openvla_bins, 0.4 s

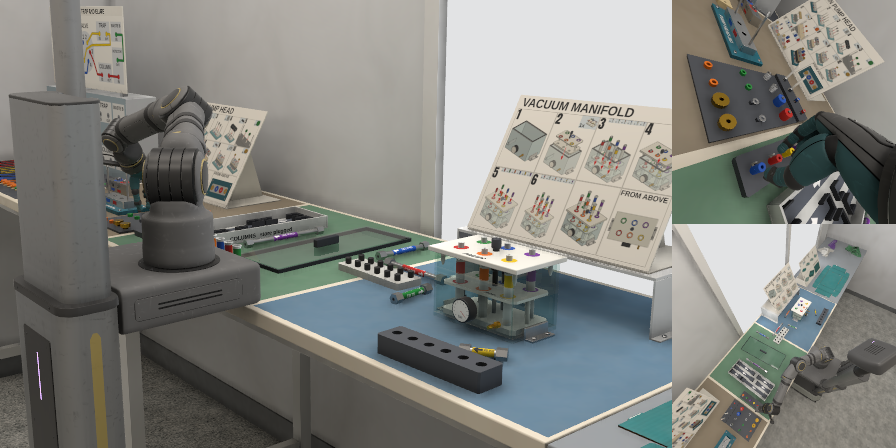R -475 -46 2252, 1 97 23, 37 -22 90, 13, tips 12 21 105, 13 58 106, 5 36 63. Base. Camera 553, 0 -97 -23

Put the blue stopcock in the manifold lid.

129 130 128 128 128 128 42 128 128 128 128 128 128 128 128 128 128 128 128
